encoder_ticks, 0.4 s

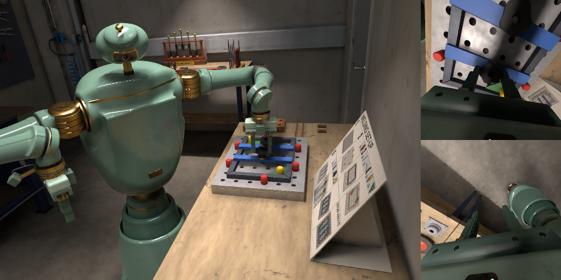R joints 88 84 -66 131 -126 123 96, 365 -359 172, 1 0 -100, -100 1 -1, 50. L joints 92 75 -83 125 122 -109 -139, 406 331 108, 0 0 -100, 71 71 0, 47. Torso joints 255. Base. Camera 1194 -438 674, -75 51 -42, 60 79 -10
3055,3005,1296,3544,611,3442,3138,50,3099,2897,1101,3476,3437,804,466,47,255,0,0,2048

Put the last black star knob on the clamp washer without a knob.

3054,3004,1296,3543,610,3441,3138,50,3063,2894,1143,3474,3441,789,133,38,255,0,0,2048
